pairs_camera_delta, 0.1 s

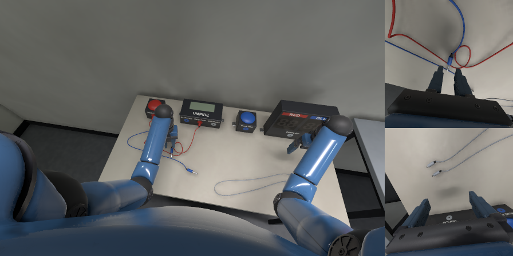R 492 109 761, 0 52 85, -99 -14 9, 94. L -117 87 875, 1 67 74, 100 -5 3, 28. Base. Camera 869, 0 -52 -85

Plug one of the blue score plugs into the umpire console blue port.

R: position x=+0 y=+0 z=+0 | L: position x=+0 y=+1 z=+1 grip=-9 | base forward=+0 left=+0 turn_left=+0.0
